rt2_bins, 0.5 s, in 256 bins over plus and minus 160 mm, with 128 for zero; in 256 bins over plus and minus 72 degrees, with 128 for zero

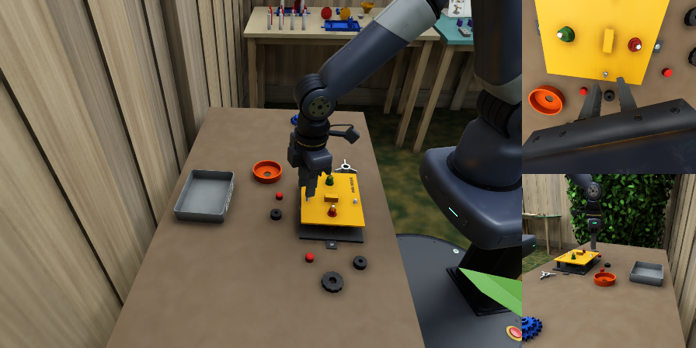R 494 -4 93, 0 0 -100, -19 98 0, 27. Base. Camera 671 557 617, -10 -76 -64, -99 14 -2

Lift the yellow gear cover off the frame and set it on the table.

0 84 132 110 128 127 89 192 128 128 128
